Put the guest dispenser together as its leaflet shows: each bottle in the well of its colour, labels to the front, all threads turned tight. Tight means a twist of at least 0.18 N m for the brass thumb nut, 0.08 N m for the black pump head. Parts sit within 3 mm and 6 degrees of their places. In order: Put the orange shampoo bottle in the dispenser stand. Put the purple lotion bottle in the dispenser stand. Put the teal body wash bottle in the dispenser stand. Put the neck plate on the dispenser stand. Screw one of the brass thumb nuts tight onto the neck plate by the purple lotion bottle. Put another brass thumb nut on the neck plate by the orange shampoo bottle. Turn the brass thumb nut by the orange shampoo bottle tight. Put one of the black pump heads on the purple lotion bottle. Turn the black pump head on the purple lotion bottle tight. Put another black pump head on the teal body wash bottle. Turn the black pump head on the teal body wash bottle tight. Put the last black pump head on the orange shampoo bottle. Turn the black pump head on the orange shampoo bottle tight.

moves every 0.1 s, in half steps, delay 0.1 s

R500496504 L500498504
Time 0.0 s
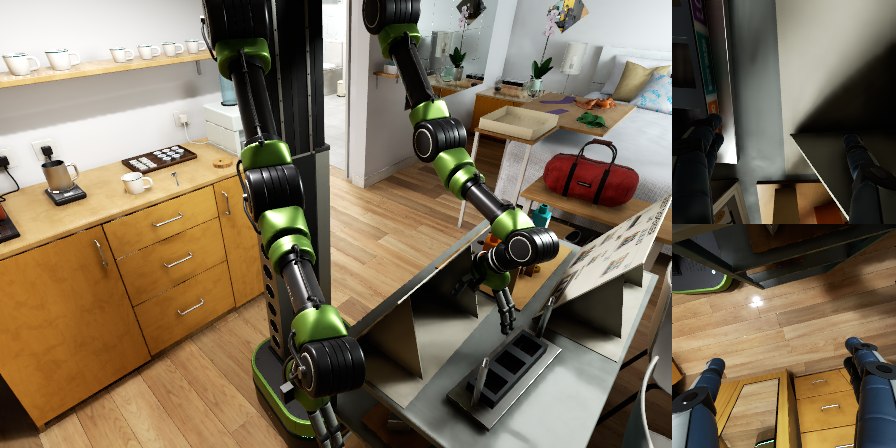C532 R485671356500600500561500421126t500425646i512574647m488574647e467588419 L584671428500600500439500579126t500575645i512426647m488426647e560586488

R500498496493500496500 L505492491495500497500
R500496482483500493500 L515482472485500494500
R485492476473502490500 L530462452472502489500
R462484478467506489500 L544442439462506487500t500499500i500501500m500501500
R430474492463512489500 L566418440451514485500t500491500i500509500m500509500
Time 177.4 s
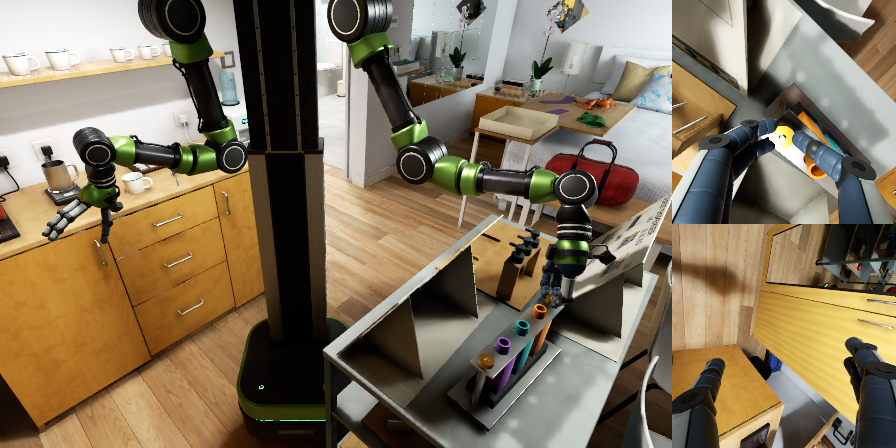C532 R336638457456577454472439426126t500425646i512574647m488574647e414611527 L615649413500600500470500405016t500517643i512484646m488484646e552597483

L499496502498566499500
L499496502498550499500
L499498502500494500500
hold
hold
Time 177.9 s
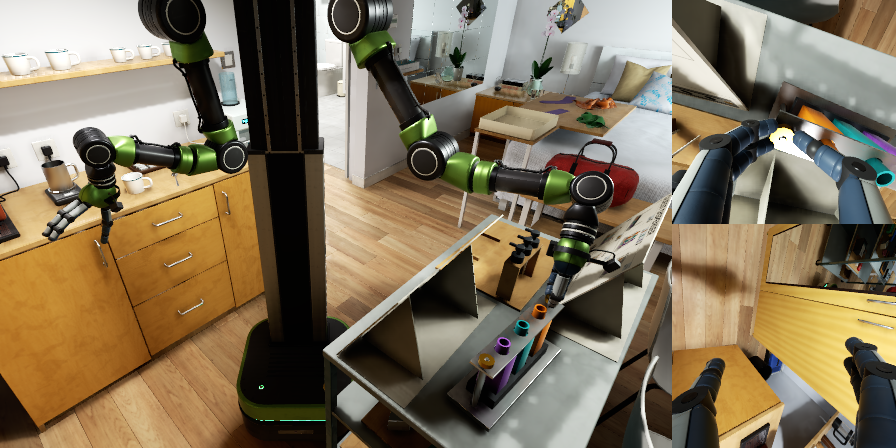C532 R336638457455577454472439426126t500425646i512574647m488574647e414611527 L615649413500600500451500413016t500518643i512485645m488483646e555595481

hold
Lt500478490i500517493m500521491
hold
L494498503500508500500
L491498504500518500500
L491498504499526502500
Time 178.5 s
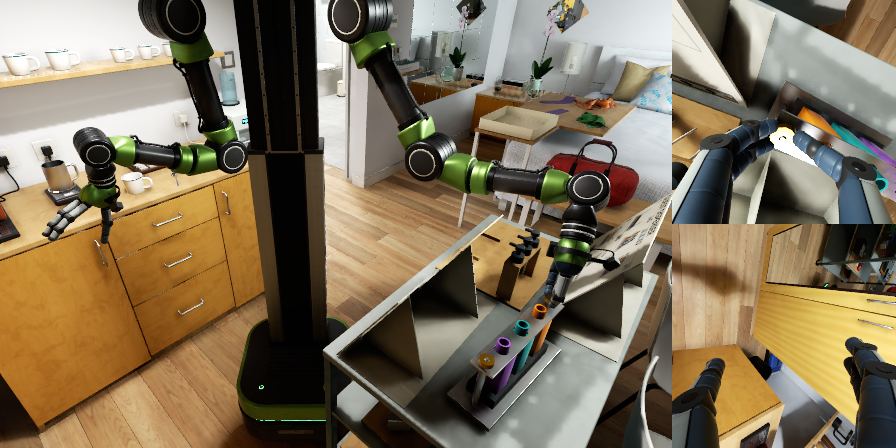C532 R336638457455577454472439426126t500425646i512574647m488574647e414611527 L615649413500600500452500412016t500518643i512485645m488483646e555595481

L491498504499530502500
L491500504499526502500
L490498506500522500500
L492498507500516500500
Li500519491
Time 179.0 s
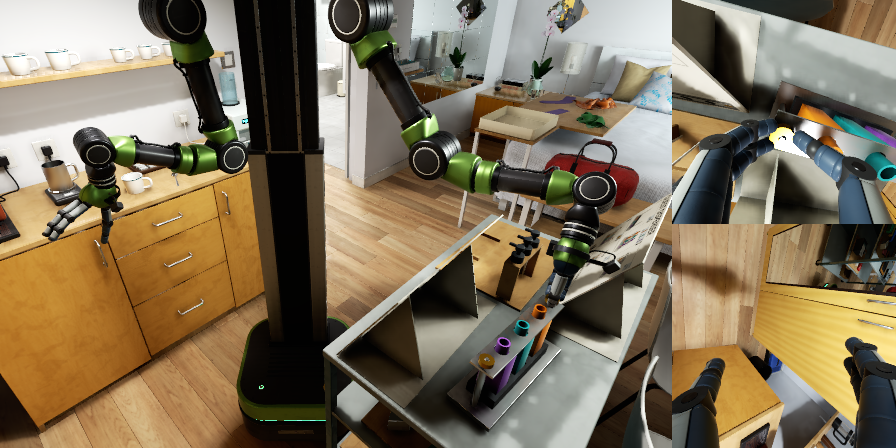C532 R336638457455577454472439426126t500425646i512574647m488574647e414611527 L615649413500600500439500421017t500518644i512484646m488483646e557593480

L493500505
hold
hold
hold
L493498505499508502500
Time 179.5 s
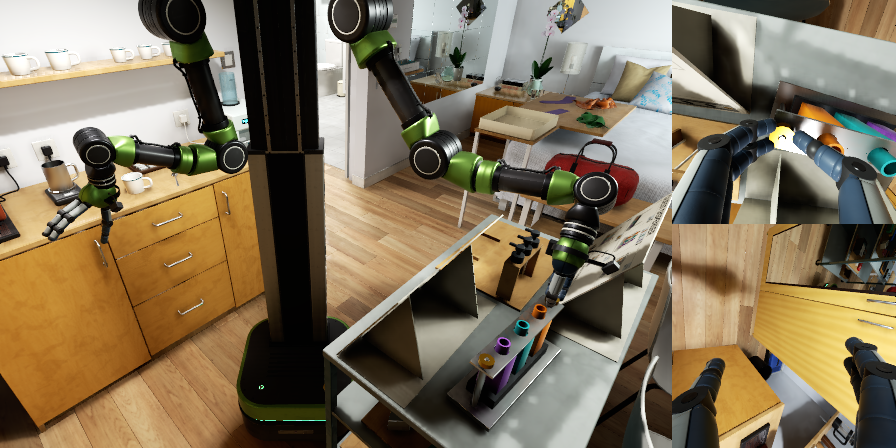C532 R336638457455577454472439426126t500425646i512574647m488574647e414611527 L615649413500600500437500422017t500518643i512484646m488483646e557593479

L493498505499514502500
L493498505500518500500
L494498503500520500500
L494498503500518500500
L496500503500514500500i500522491m500518492
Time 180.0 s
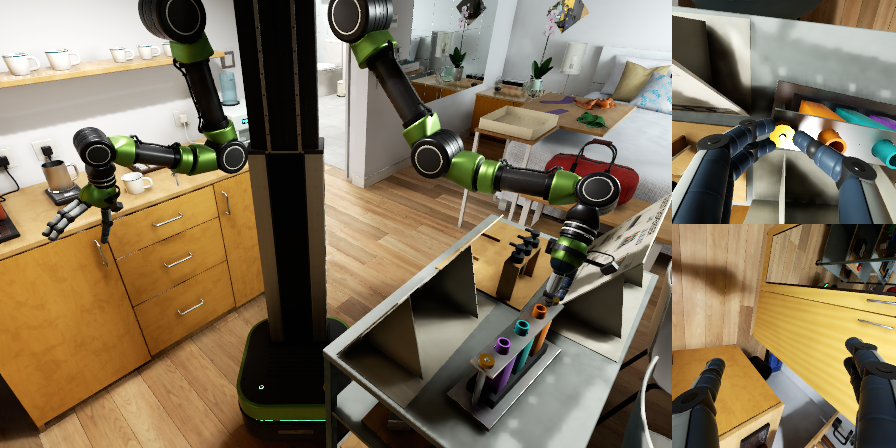C532 R336638457456577454472439426126t500425646i512574647m488574647e414611527 L615649414500600500429500429016t500518643i512483646m488485645e558592479

hold
hold
hold
hold
L496500503502502501500t500489496i500512496m500509497
L497500501501496503500t500499500i500501500m500500501
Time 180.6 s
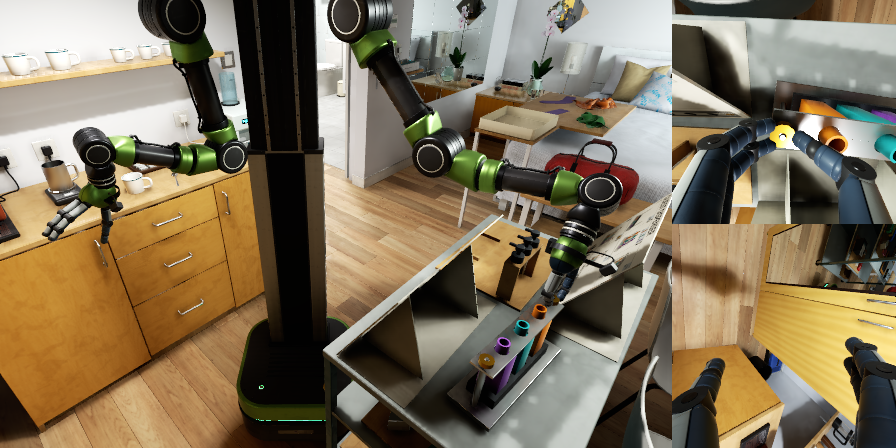C532 R336638457455577454472439426126t500425646i512574647m488574647e414611527 L615649414500600500427500432017t500518643i512483646m488485645e559591478

L497500501502464501500t500501500i500499500m500498500
L497500501500426500500t500503500i500498500m500497500
L497500501500396500500
L499498502500382500500i500499500
L499496502498376499500
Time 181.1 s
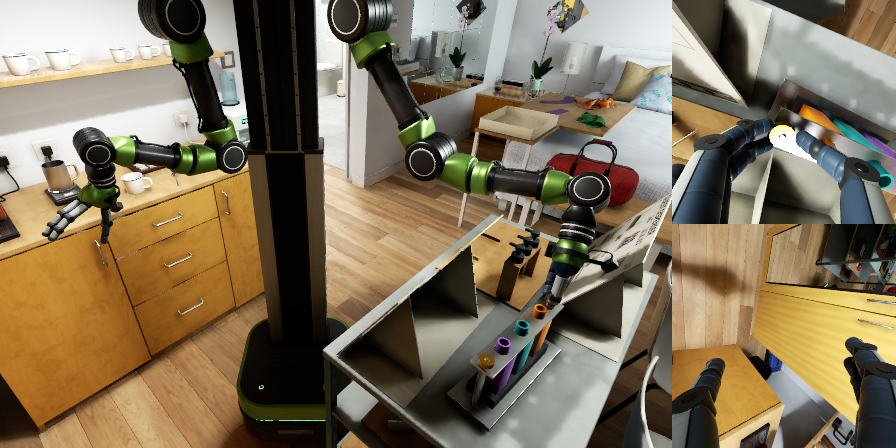C532 R336638457455577454472439426126t500425646i512574647m488574647e414611527 L615650414499600501465501406023t500521644i512480646m488481646e553596482

L499496502498376499500
L497496501499374497500i500499500m500499500
L498496499499382497500t500504502i500503501m500503501
L500496500499414497500i500504501
Li500505500m500504500
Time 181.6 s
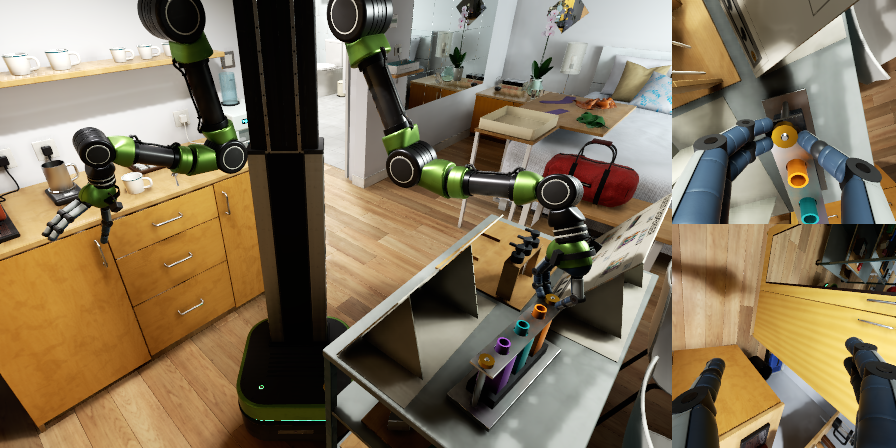C532 R336638457456577454472439426126t500425646i512574647m488574647e414611527 L615649414499600501544501410025t500524645i512481647m488483647e543602486

Lt500497499i500502499m500502499
L499500502498498499500t500487496i500508497m500508497
L497498501498524499500t500478491i500515493m500515493
L497498501498548499500t500474488i500521491m500521491
L497496501500568500500t500477489
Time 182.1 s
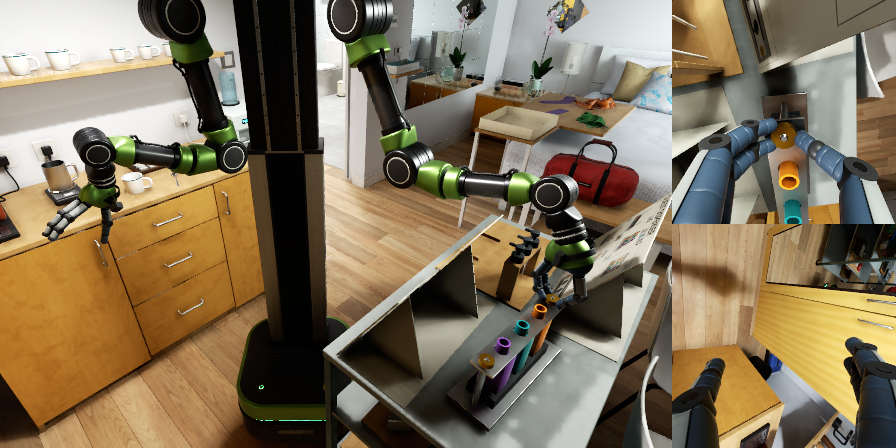C532 R336638457456577454472439426126t500425646i512574647m488574647e414611527 L615650414500600500542500409016t500519643i512485646m488486645e543602486

L497496501500576500500t500477489
L497496501498580499500i500521491
L499496502497580501500m500517492
L504496502497566501500t500478490i500524489m500514493
L504496500497550501500i500525489m500511495
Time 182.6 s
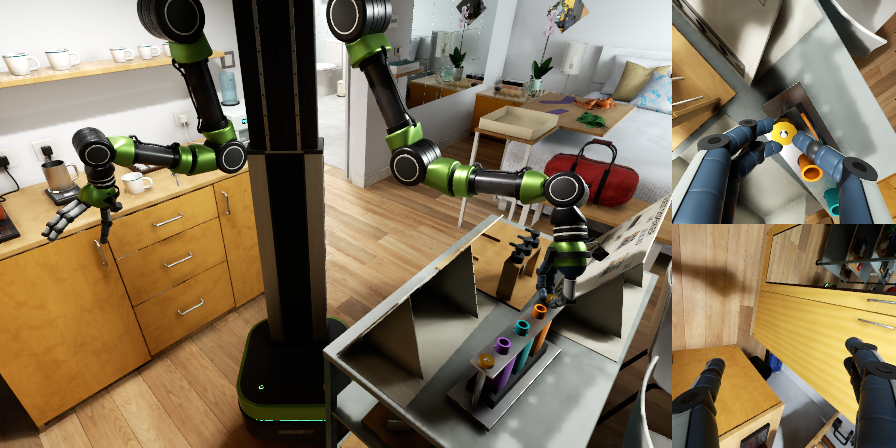C532 R335638457456577454471439426126t500425646i512574647m488574647e414611527 L614650414499600501493501400012t500517643i512482646m488494643e548599484

L506496501498538499500i500526488m500508496
L506496501498532499500
L506496501498530499500i500528487m500506497
L501500503500494500500
L502500501
